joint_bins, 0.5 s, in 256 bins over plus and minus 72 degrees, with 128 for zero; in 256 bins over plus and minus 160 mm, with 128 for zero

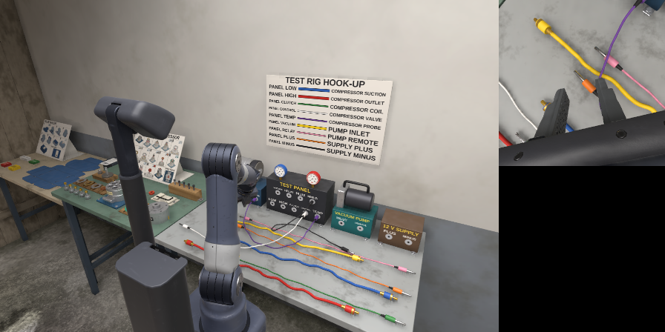R joints -17 17 100 28 42 -57, 469 202 947, 27 41 -87, 84 -55 0, 35. Torso joints 409. Base. Camera -466 -441 1643, 77 49 -41, 52 -85 -3

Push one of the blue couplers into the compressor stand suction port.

132 127 141 144 136 77 82 128 128 128 128
